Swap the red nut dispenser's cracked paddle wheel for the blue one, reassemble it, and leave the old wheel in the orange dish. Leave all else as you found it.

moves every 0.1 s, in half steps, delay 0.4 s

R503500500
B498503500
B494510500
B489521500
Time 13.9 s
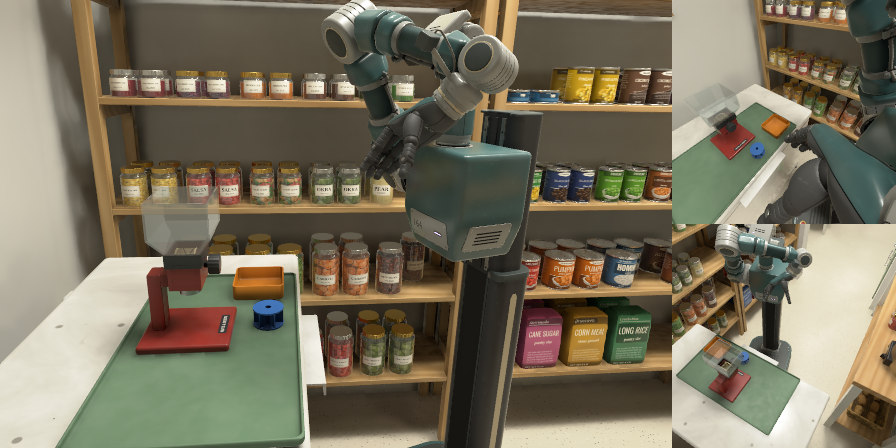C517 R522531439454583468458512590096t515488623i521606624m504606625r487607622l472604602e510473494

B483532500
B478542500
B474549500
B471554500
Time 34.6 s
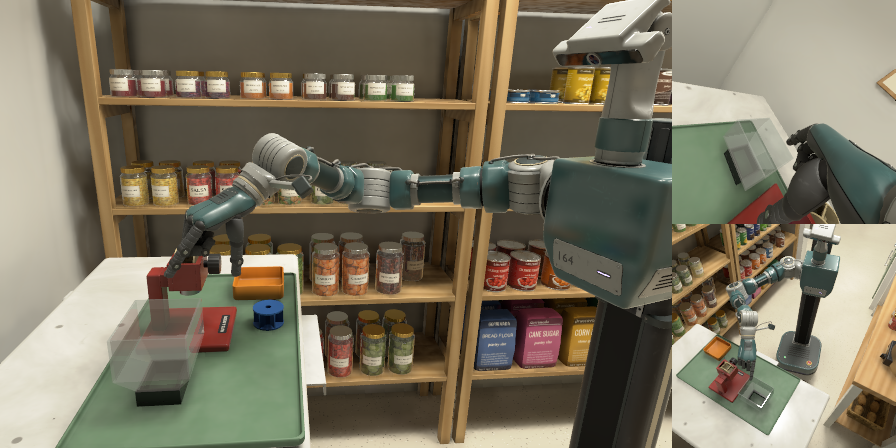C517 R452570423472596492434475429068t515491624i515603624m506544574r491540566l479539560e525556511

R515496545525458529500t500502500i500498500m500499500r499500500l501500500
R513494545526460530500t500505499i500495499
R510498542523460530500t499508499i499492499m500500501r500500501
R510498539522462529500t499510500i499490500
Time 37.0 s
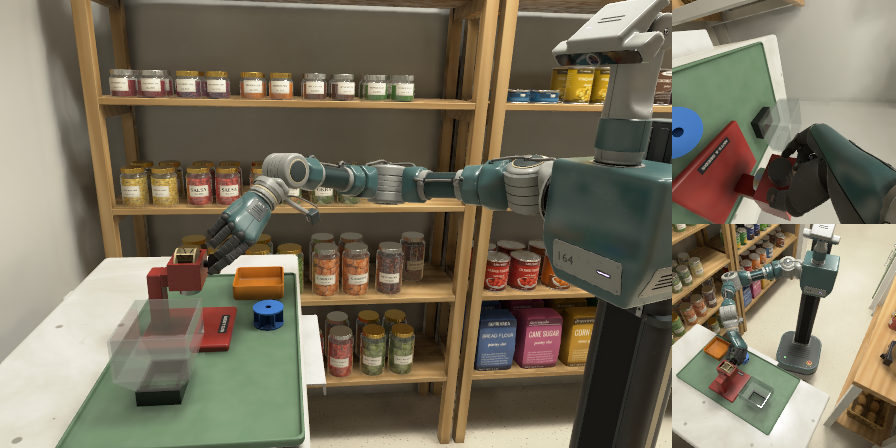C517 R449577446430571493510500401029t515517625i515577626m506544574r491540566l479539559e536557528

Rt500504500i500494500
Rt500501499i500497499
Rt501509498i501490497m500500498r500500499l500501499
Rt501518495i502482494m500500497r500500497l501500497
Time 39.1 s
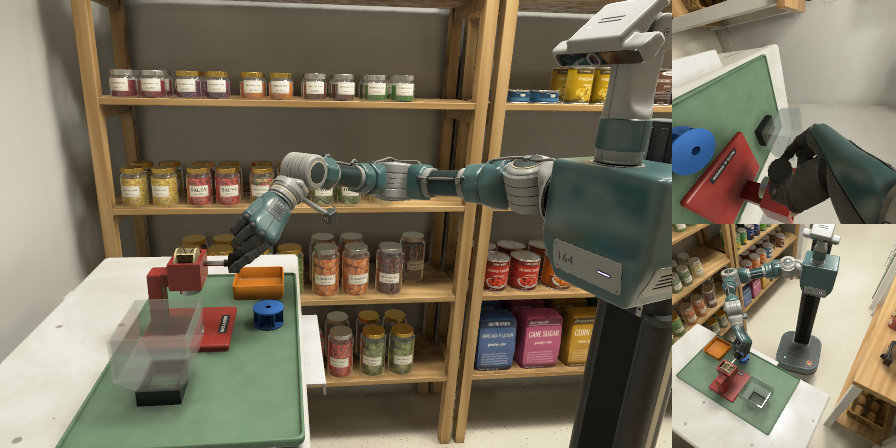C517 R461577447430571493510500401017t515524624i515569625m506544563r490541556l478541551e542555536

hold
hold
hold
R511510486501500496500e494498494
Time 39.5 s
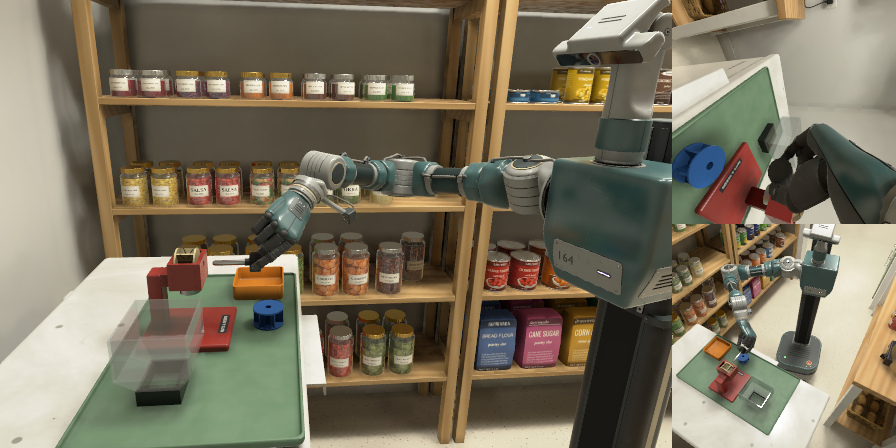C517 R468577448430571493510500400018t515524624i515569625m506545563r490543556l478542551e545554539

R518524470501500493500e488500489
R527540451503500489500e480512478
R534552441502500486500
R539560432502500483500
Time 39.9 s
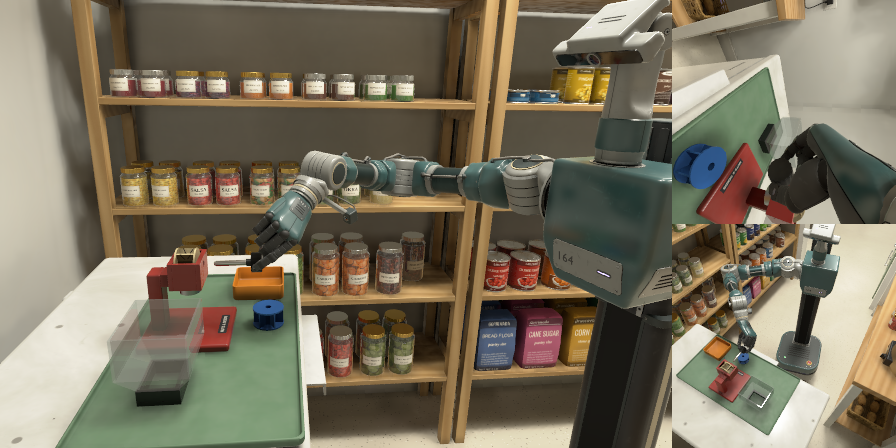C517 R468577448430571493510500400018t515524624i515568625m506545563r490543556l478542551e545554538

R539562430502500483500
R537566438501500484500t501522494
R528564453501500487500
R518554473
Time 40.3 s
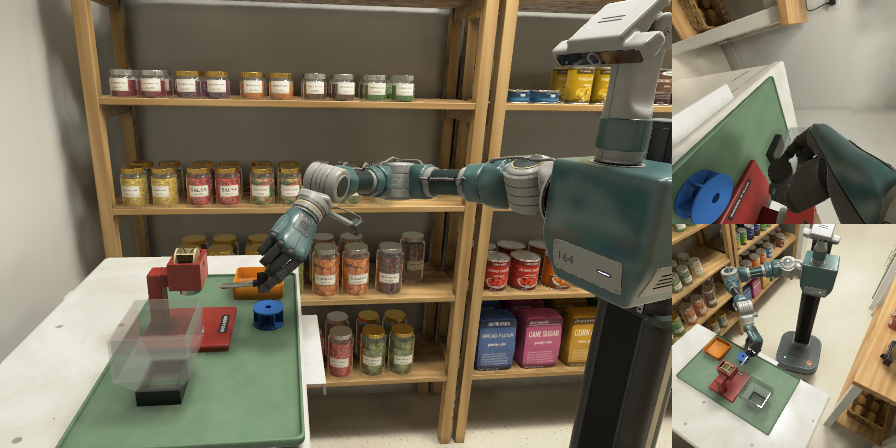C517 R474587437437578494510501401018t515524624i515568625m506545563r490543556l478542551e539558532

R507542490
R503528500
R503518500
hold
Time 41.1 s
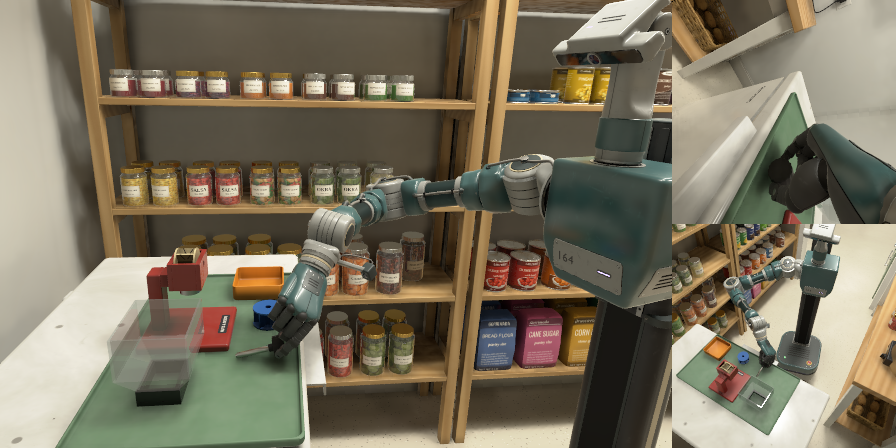C517 R481607425446584495510501401018t515524624i515568625m506545563r490543556l478542551e536566525

Rt500499500i500501500
R503500500t500499500i500502500
Rt500499500i500502500
Rt500498500i500502500
Rt500494500i500506500m500499504r500498504l500499503
Rt500495500i500505500m500498507
Rm500498507r500498507l501498506
Rm500500506l501499503
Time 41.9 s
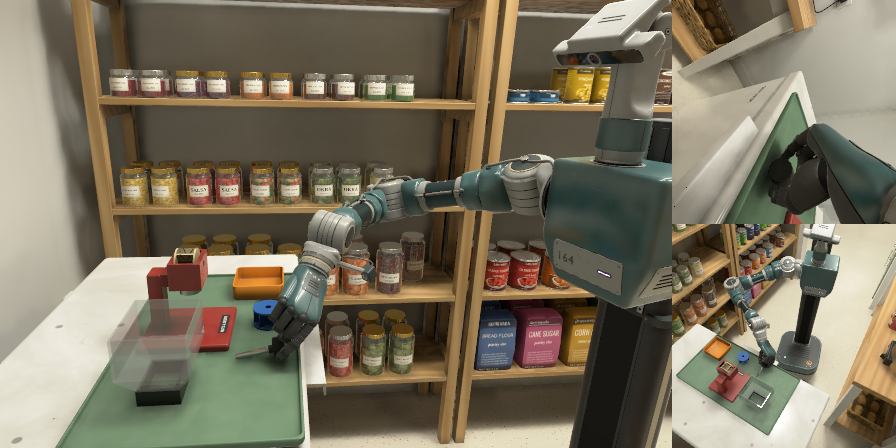C517 R481607425446584495510501401022t515521624i515572625m506545563r490543556l478542551e536566525

Rm500501504r500500504l501498503
Rm500501503r500500502l501499503
Rr500500502
Rm500500501r500500502
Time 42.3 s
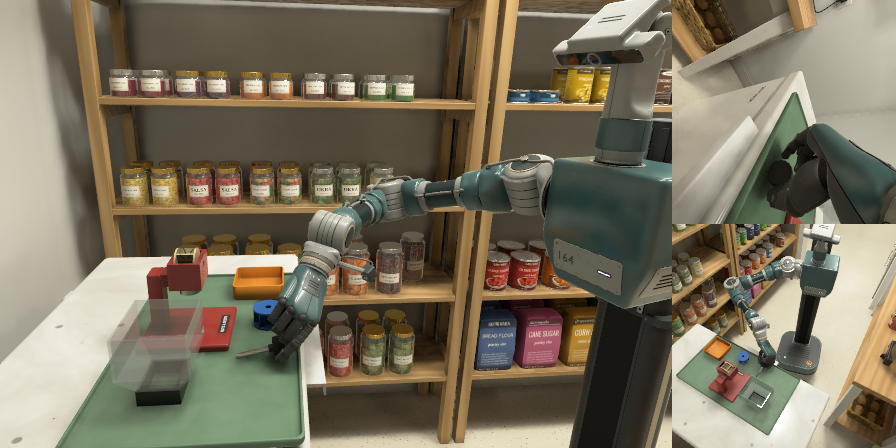C517 R481607425446584495510501401028t514517624i515577625m506543571r490541562l478540556e536566525

Rl500500501
R504488498i500501500
R510470498
R506444503497506497500t500498500i500502500
R495422509493518490500
R476412513487530482500
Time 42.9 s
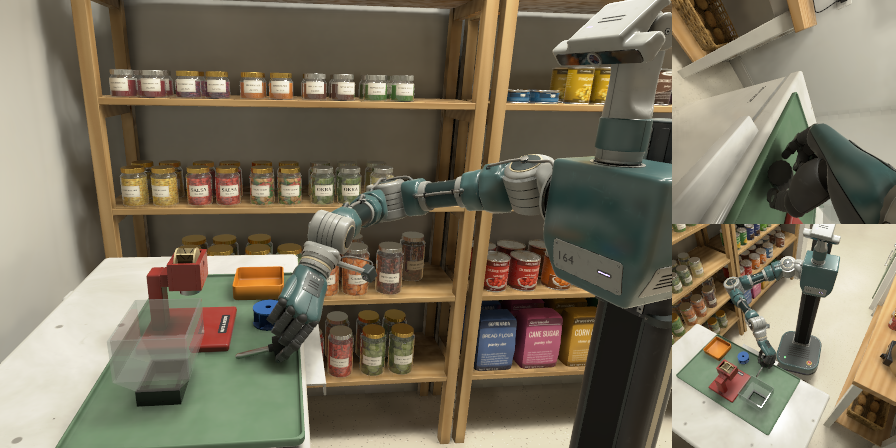C517 R481607425446584495510501401029t514516624i515577625m506543574r490541566l479539559e536566525

R459416517481540476500e490472496
R448424520481548474500
R444426521479550472500
R444430521478550474500
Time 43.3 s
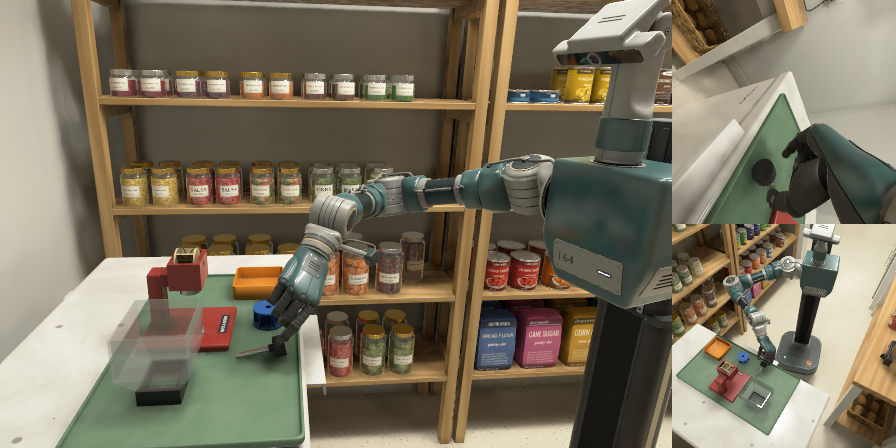C517 R480594427449586496502497400031t514515624i515579625m506543574r490541566l479539559e535561526

R444434521478550474500
R445444523481548474500
R445452523481548474500
R444460521478550474500
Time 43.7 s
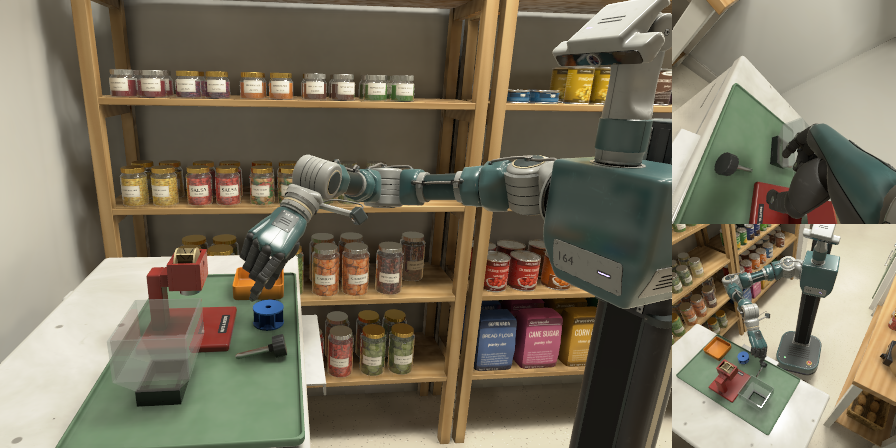C517 R469578431466594497466485407032t514515624i515579625m506543574r490541566l479539559e532557523

R443466523478550474500
R444474524480550475500
R447480524481550474500
R447484524481548474500e486484471
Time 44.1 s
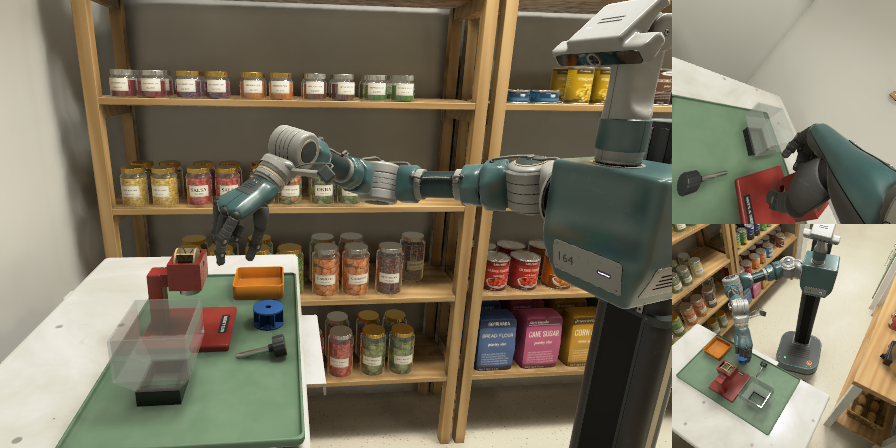C517 R457568436484598491432482429032t514515624i515579625m506543574r490541566l479539559e528553518

R448486523480548475500e485480469
R457490520482542478500
R468492514487530485500
R482494508494518492500
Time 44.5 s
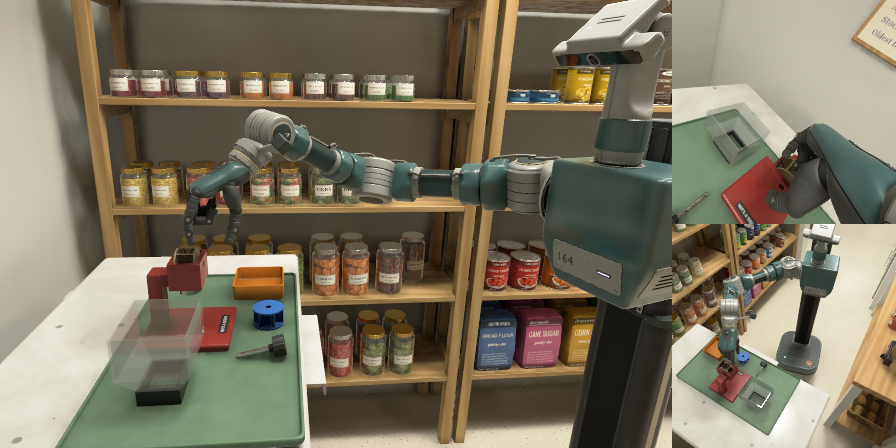C517 R446563441498598479408490461032t514515624i515579625m506543574r490541566l479539559e525550511

R494496503
R503498500500502500500
hold
hold
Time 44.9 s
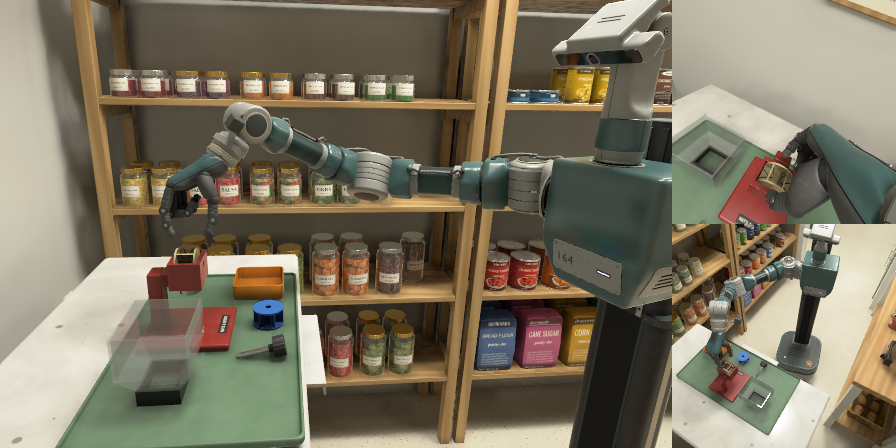C517 R437561445505594467401501487032t514515624i515579625m506543574r490541566l479539559e523547506

R503512497
R503526497500500503500
R503534497
R503532500499500501500
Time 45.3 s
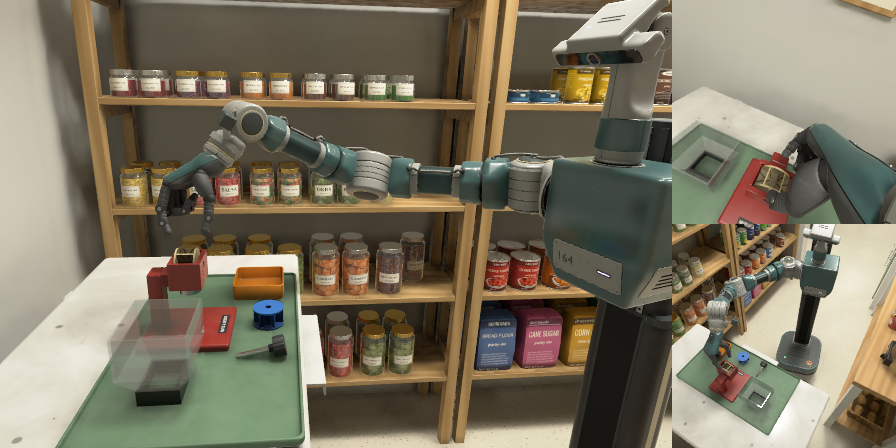C517 R436560445505594466401501490032t514515624i515579625m506543574r490541566l479539559e523547506

R501528499
R503522497
R504512498
hold
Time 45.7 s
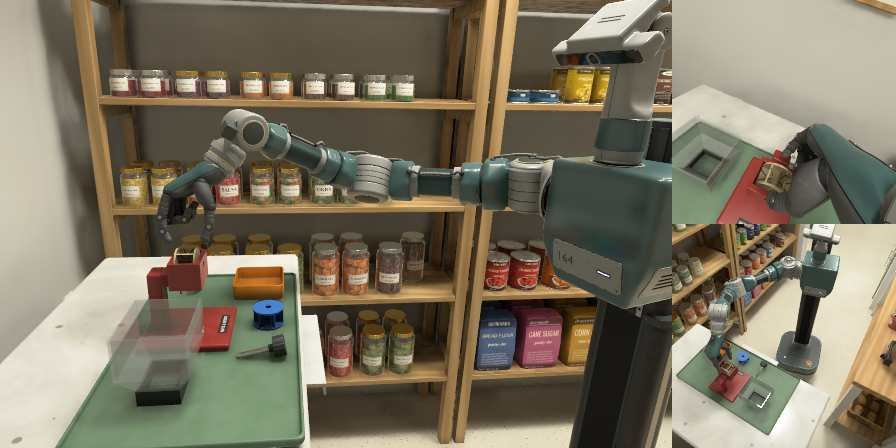C517 R436566445504594466401500490032t514515624i515579625m506543574r490541566l479539559e523551508

hold
Rt500504500i500497500
R503498497t500506500i500495500
Ri500495500
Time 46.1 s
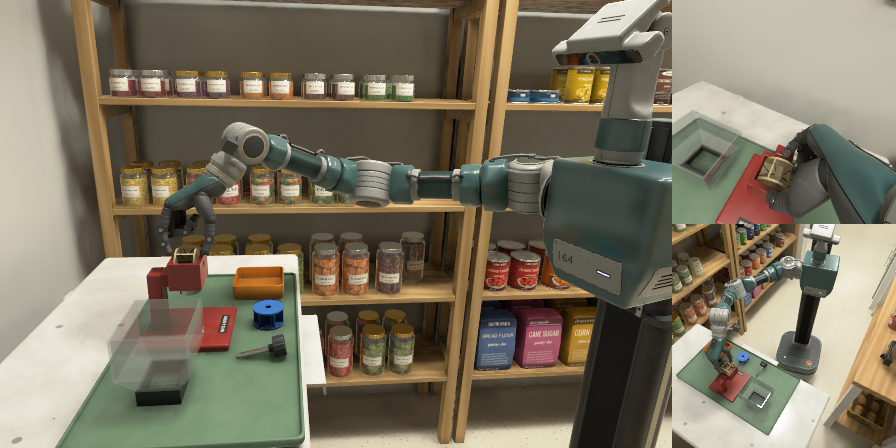C517 R436570445504594466401500490032t514515624i515579625m506543574r490541566l479539559e524552509

Rt500505500i500494500
Rt500504500i500494500
Rt500504500i500494500
Rt500504500i500497500
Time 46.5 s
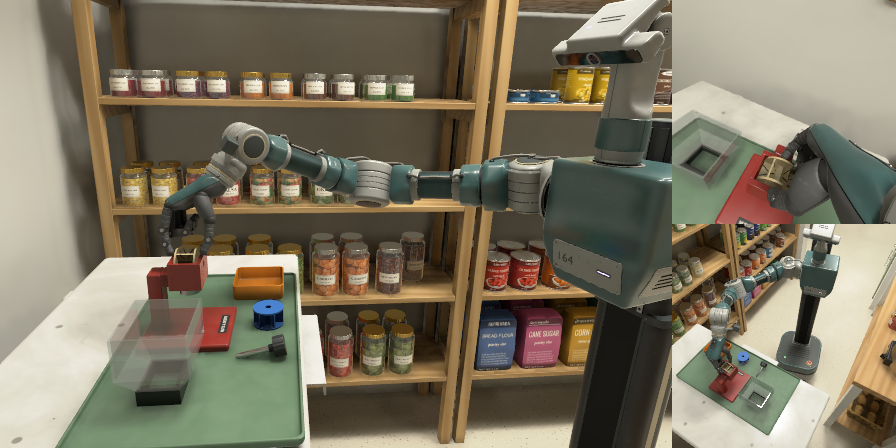C517 R436570445504594466401500490025t515519625i515575626m506543574r490541566l479539559e524552508

Rt501505499i501494499
Rt501513497i502486497m500500497r500500498l500501498
Rt502520494i503479493r500500497l501500497
Rt502521494i503478493m500500497l501501497
Rt502522494i503477493m500500497r500500497l501501497
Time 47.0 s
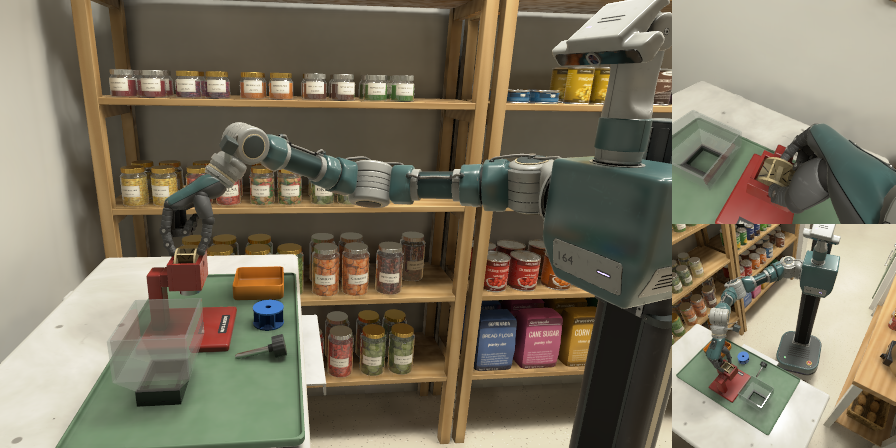C517 R436570445504594466401500490020t515522625i515571626m506543574r490541566l479539559e524552508

Ri503479494m500500497r500500497
Rt502523494m500500497l500500498
Rm500500497r500500497l500500498
R503496500
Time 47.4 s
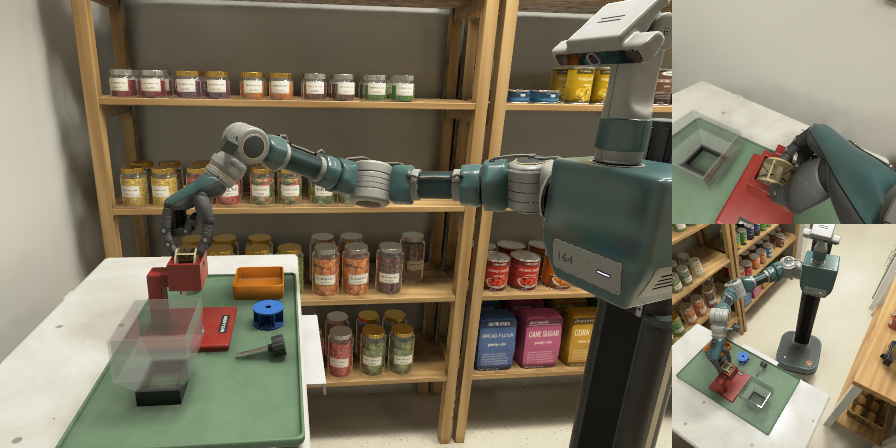C517 R436570445504594466401500490018t515523624i515568625m506543571r490541563l479539556e524552508

R503484500i502478493m500500497r500501497l500501498
R504468498
R504452498
R504444498m500501498r500501498l500501499
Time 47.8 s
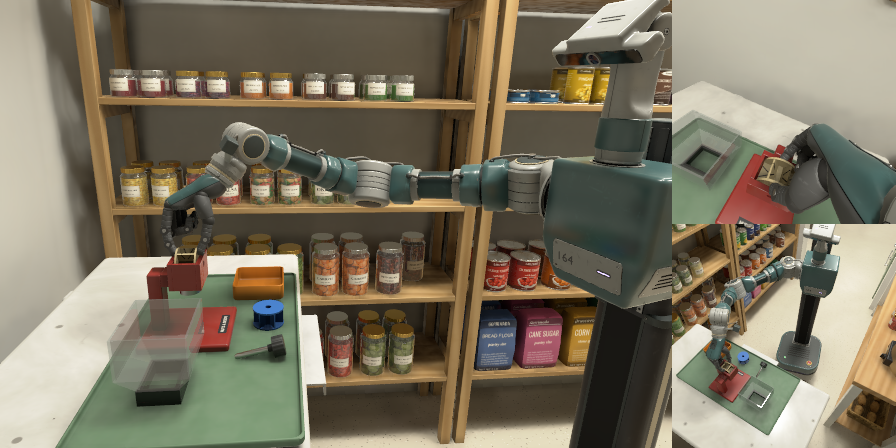C517 R436570445504594466401500490018t515524624i516569626m506544567r490541559l479540554e524552508

R504448498
R504462498
R501480499
hold
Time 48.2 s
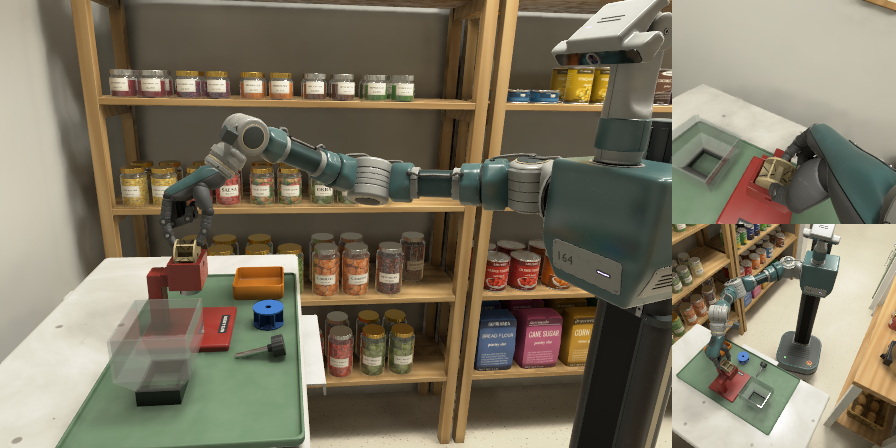C517 R436563445504594466401500490018t515524624i514569625m506544564r490541557l478541552e523549507

R503498500
hold
R506496503
R512486514
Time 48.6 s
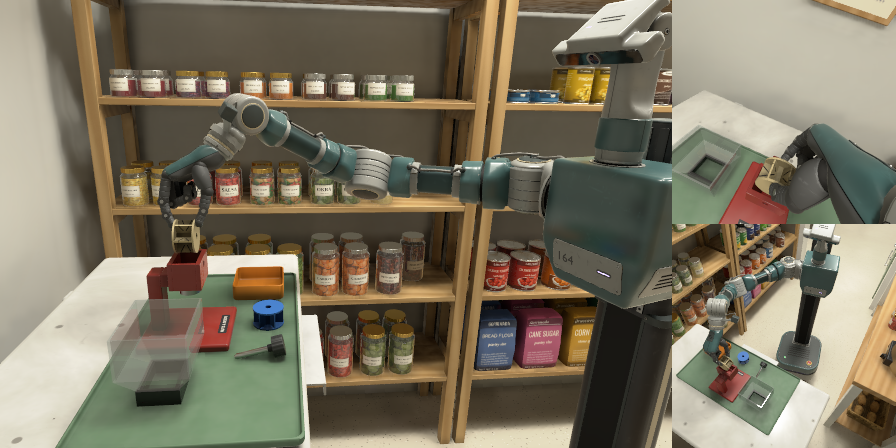C517 R436557445504594466401500490018t515524624i514569625m506545563r490542556l478542551e522546505

R519474529e509488528
R531462554
R540462574
R545492584
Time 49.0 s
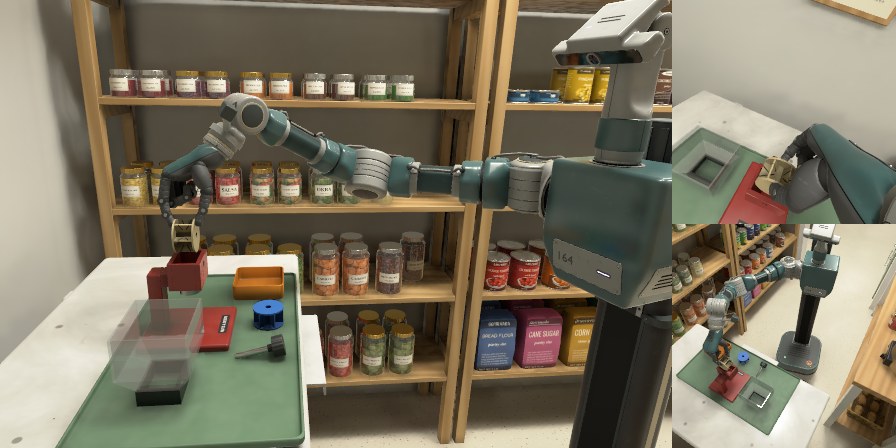C517 R436556445504594466401500490018t515524624i514569625m506545563r490542556l478542551e523546506

R545532584500500500500
R540562580
R539572573
R537578568
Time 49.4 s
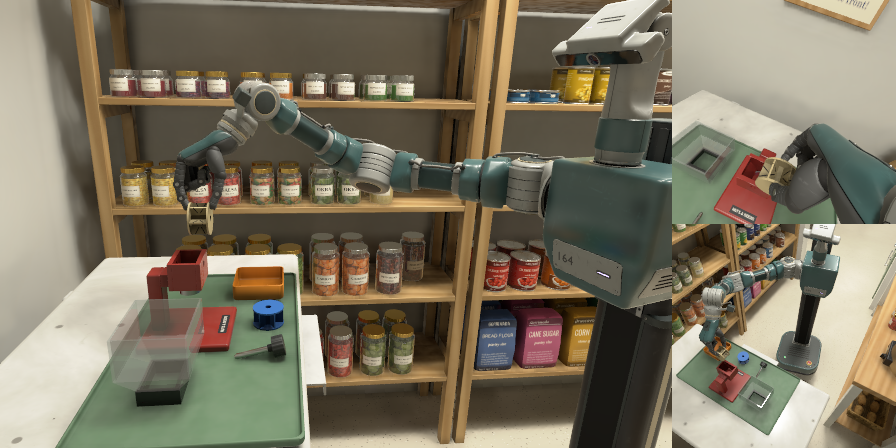C517 R443550458503594466401500490018t515524624i514569625m506545563r490542556l478542551e528545519

R536578567
R536580567
R536580564
R528582552
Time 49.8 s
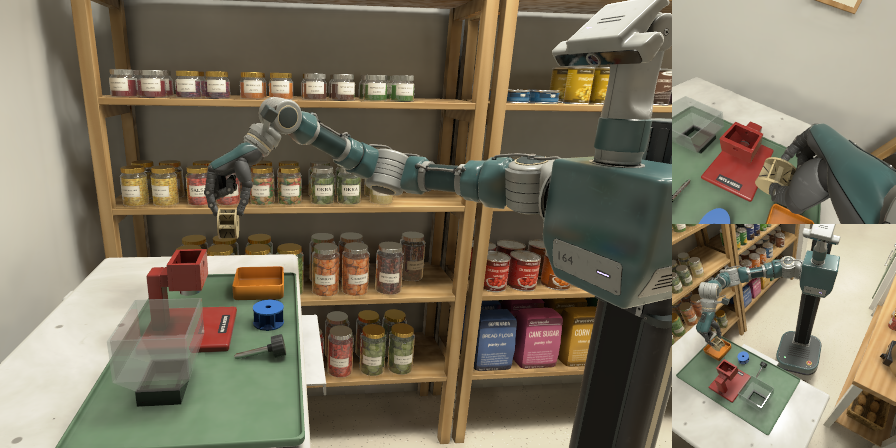C517 R451563475503594466401500490018t515524624i514569625m506545563r490542556l478542551e541551535

R521582536
R512572517
R504552504
R503534497
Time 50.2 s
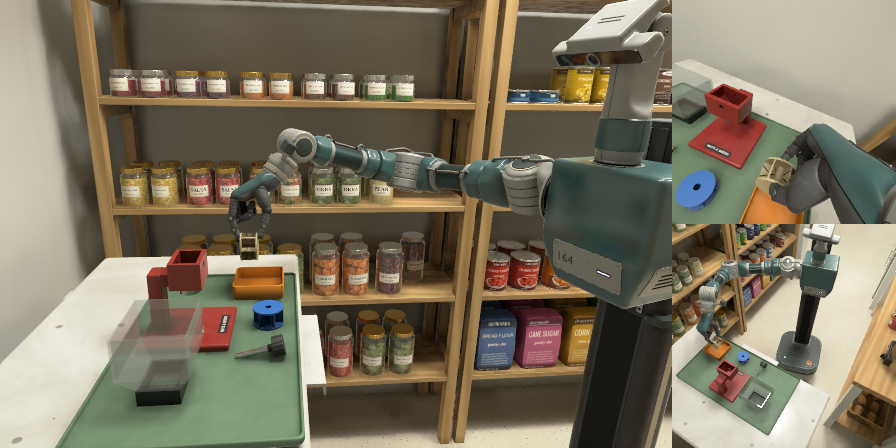C517 R458580489503594466401500490018t515524624i514569625m506545563r490542556l478542551e554551547

R503520497
R504508498
hold
hold
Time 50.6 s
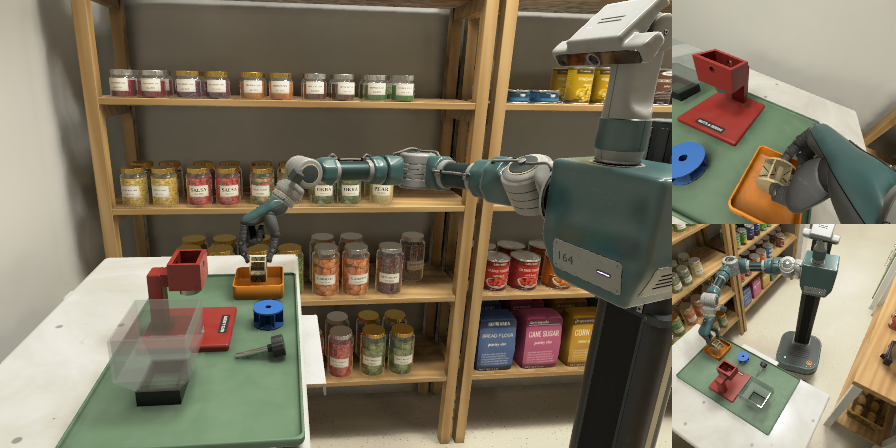C517 R460594492504594466401500490018t515524624i514569625m506545563r490542556l478542551e557552548

hold
R501498499t501511498i502489498
Rt499500500i500499500
Rt500499500i500501500
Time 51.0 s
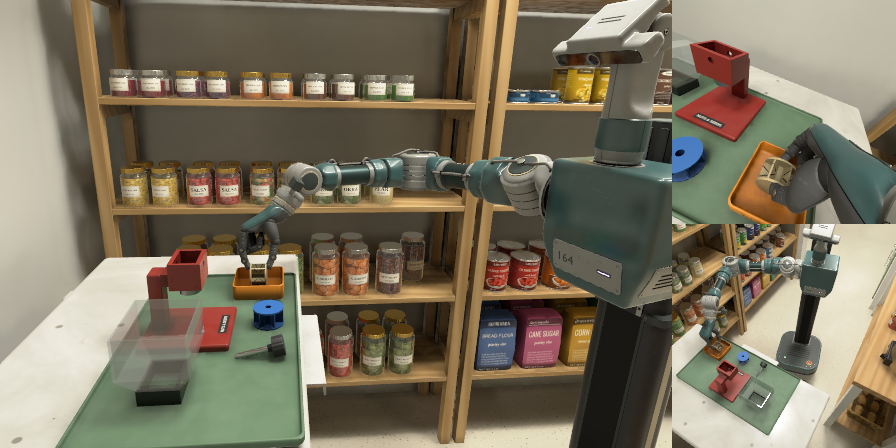C517 R460596492504594466401500490020t514522625i514570626m506545563r490542556l478542551e557552548

Rt500499500i500501500
Rt500498500i500502500
Rt500498500i500502500
Rt500495500i500506500m500499504r500500503l501498502
Rt501496500i501504500m500498507r500499504l501497503
Rm500498507r500498508l500498505
Rm500500506
Rm500501505l500500502
Rr500500502l501500502
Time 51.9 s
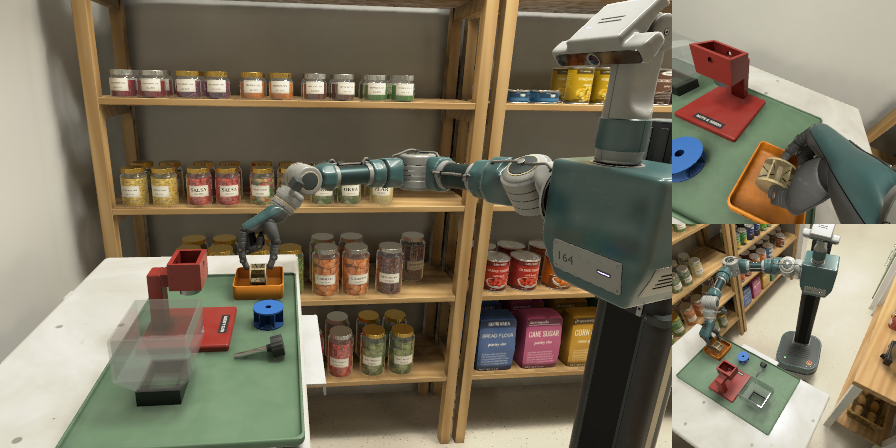C517 R460597492504594466401500490026t514518625i514575626m506544565r490542558l479540552e557552548

Rr500500502
Rt500501500l500500502
Rl500500502
R503488500
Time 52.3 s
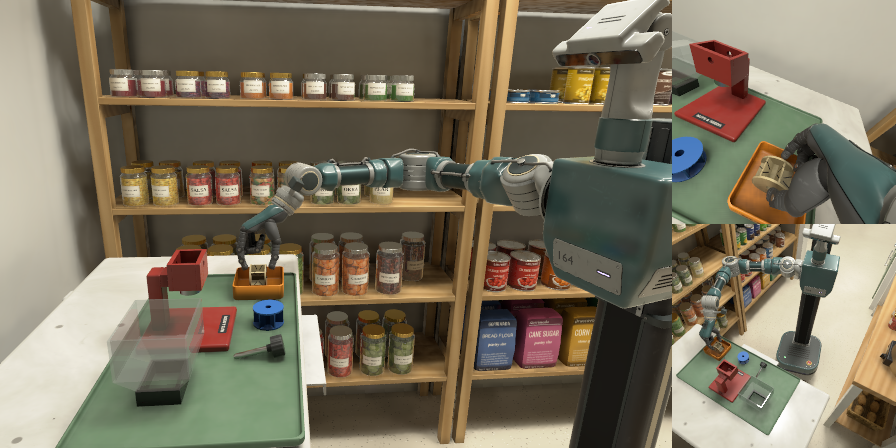C517 R460597492504594466401500490028t515517625i515576626m506543573r490540564l478539556e557552548

R503472500
R508456491499508501500
R519450480493520504500
R530462468489534506500
R539484459485544507500
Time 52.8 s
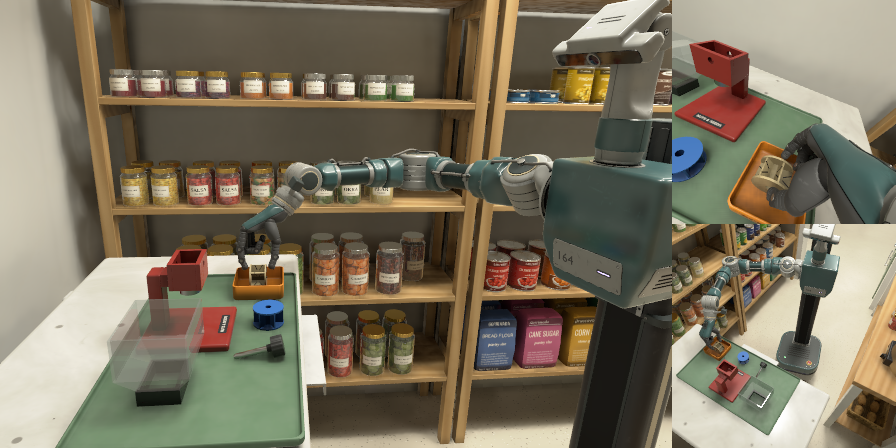C517 R460595492504594466401500490028t515517625i515576626m506543574r490540566l479539559e557551548

R541502454482550508500
R543508449482550508500
R543512449482552508500
R541512448480552509500
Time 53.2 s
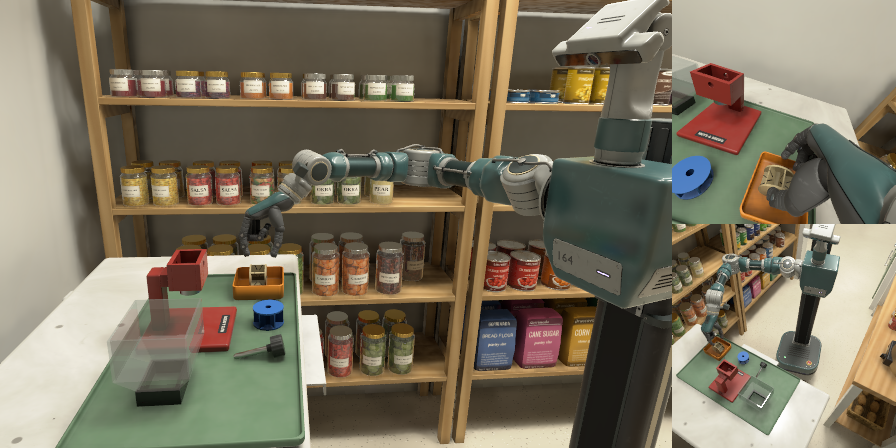C517 R464587487494592461400497508027t515518625i515576626m506543574r490540566l479539559e561548551

R540516449480552509500e467524480
R540520449480552509500e455538466
R540526449482550510500i500499500e449552457
R540540452482548508500
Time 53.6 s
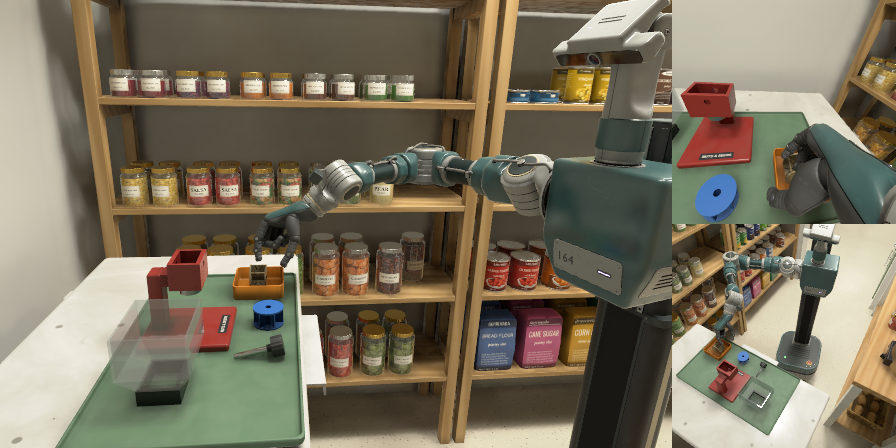C517 R471589477472585456410494544027t515518625i515576626m506543574r490540566l479539559e560550550

R533540460486542506500
R526532470490532505500
R518518481494520503500
hold
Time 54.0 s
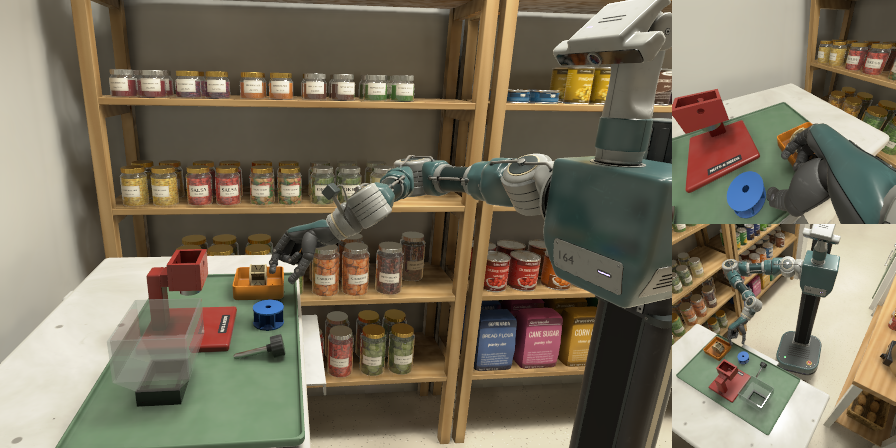C517 R479593466450576459433496574027t515518625i515576626m506543574r490540566l479539559e550560542

R503500497
hold
hold
hold
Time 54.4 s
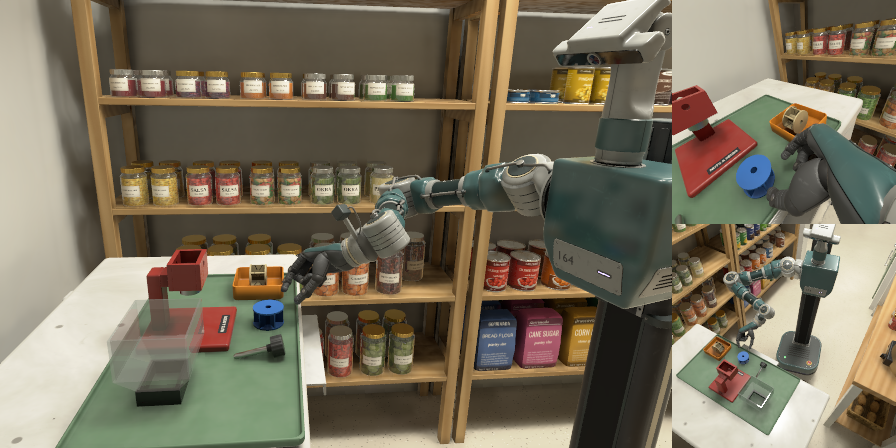C517 R483599461440572465449499586027t515518625i515575626m506543574r490540566l479539559e545568535

hold
R500500500
hold
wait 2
R497512494
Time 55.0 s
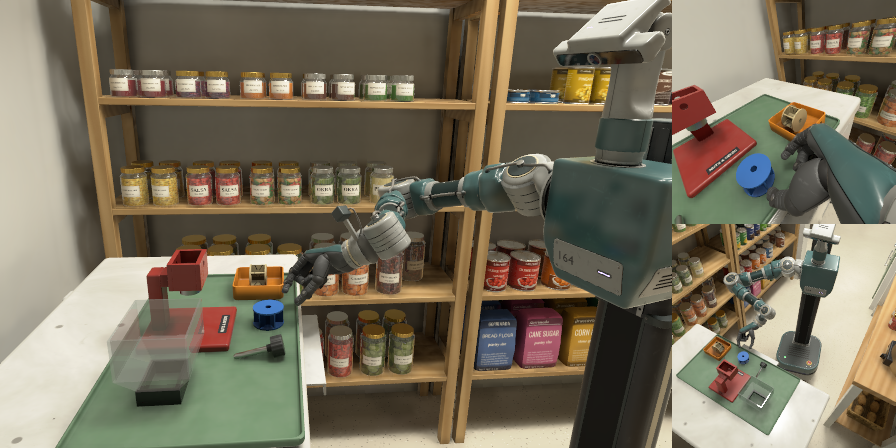C517 R482599461440572465449500586027t515518625i515575626m506543574r490540566l479539559e545568535

R490526490499498501500
R484534488
R484532488500498500500
R484524485500498500500
R483512486
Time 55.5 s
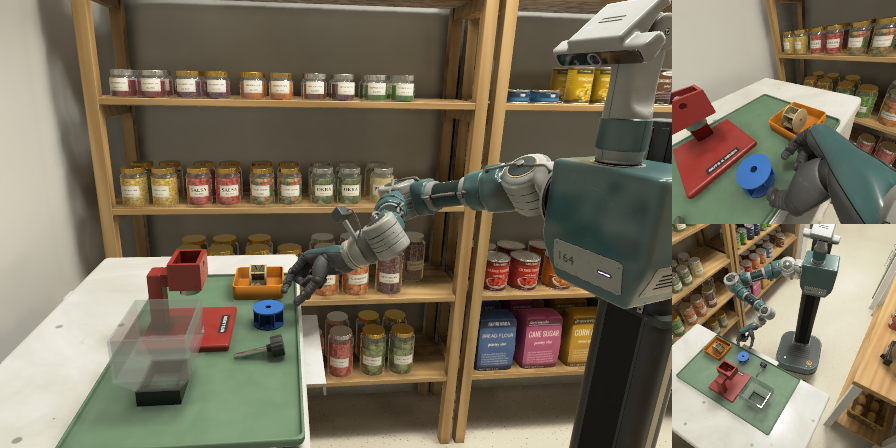C517 R481601461440572465449499586027t515518625i515575626m506543574r490540566l479539559e544569534

R484504488
R487500490
R493500493
hold
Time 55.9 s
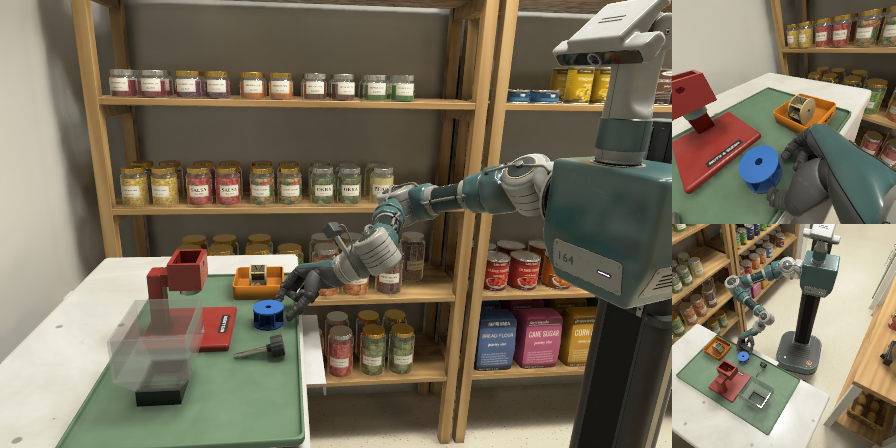C517 R477607458441572464448500585027t515518625i515575626m506543574r490540566l479539559e543573531

hold
Rt500503500i500496500
Rt500505500i500494500
Rt500505500i500494500
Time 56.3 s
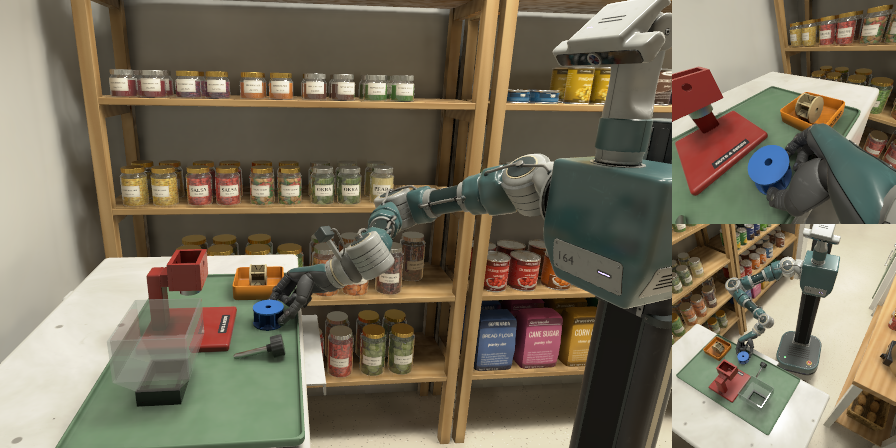C517 R475608456441572464448500585027t515518625i515575626m506543574r490540566l479539559e542573530

Rt500505500i500494500
Rt500505500i500494500
Rt500505500i500494500
Rt500505500i500494500
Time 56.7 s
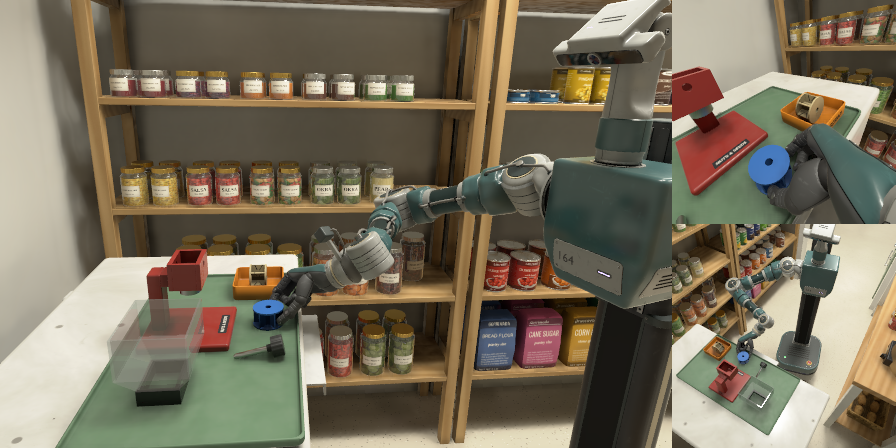C517 R475608456441572464448500585020t515522625i515570626m506543574r490540566l479539559e542573530

Rt499505500i500493500
Rt499505500i500493500
Rt500505499i501494498
Rt501513496i502487495m500500498r500500497l500501498
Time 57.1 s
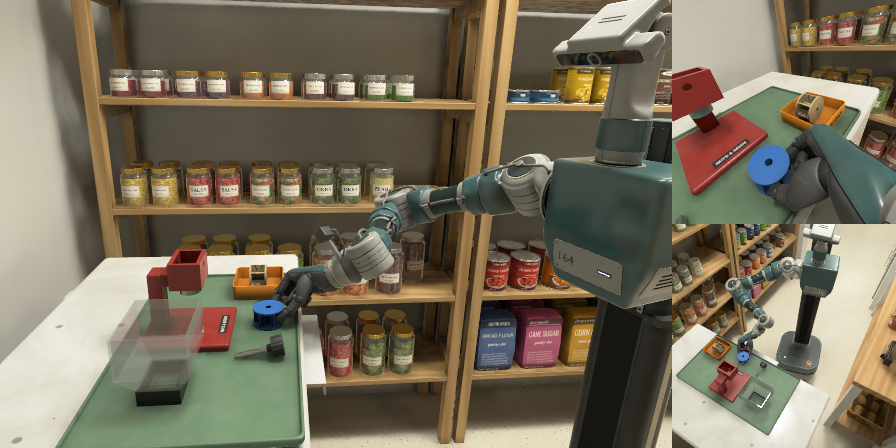C517 R475608456441572464448500585011t515527625i516563626m506543574r490540566l479539559e542573530

Rt502522492i504480491m500500497l501500497
Rt502519494i503482493m500500497r500500497l501500497
Rt501510497i502489496m500500497r500500497l501501498
Rt501507498i501492497m500500497r500500497l501500498
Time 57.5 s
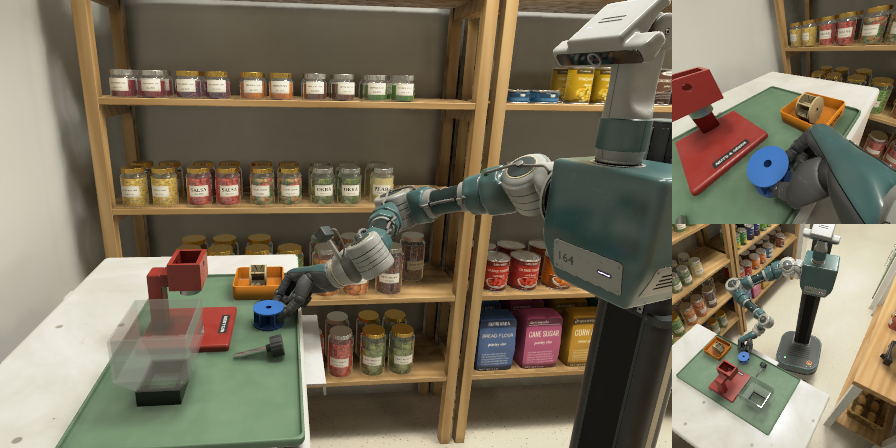C517 R475608456441572464448500585008t515529625i516560626m506544574r490540566l479539559e542573530

Rm500500497r500500497l500500498
Rm500500497r500500497l500500498
R504494498m500500497l500500498
R503478500m500500497r500501497l500501498
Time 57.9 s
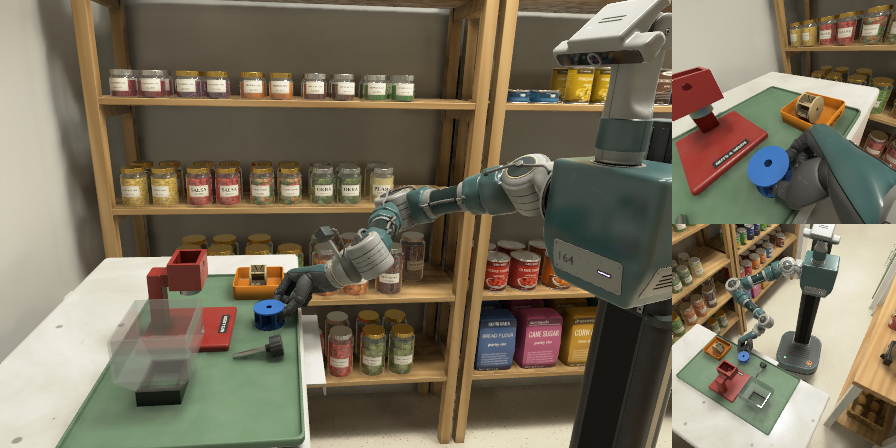C517 R475608456441572464448500585007t516530624i516560625m507544569r490540561l479540555e542573530

R503460500e494480503
R501454499m500500497l500501499
R503458497m500501498r499501499l500501499
R501474499
hold
